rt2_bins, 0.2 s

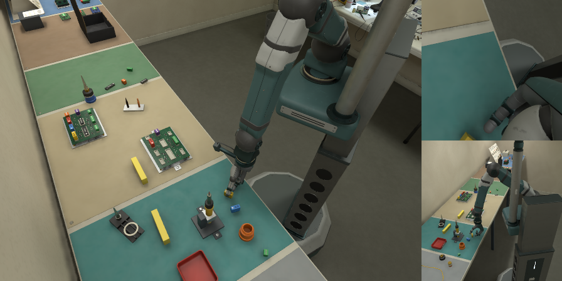R 152 428 26, -1 61 -80, 2 -80 -61, 26, tips 16 12 125, 16 64 125, 7 42 73. Base. Camera -47 902 849, 35 -57 -75, -85 -53 1

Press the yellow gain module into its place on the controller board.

0 128 128 142 128 128 131 212 128 136 127 129 124 127 128 128 128 128 128 128
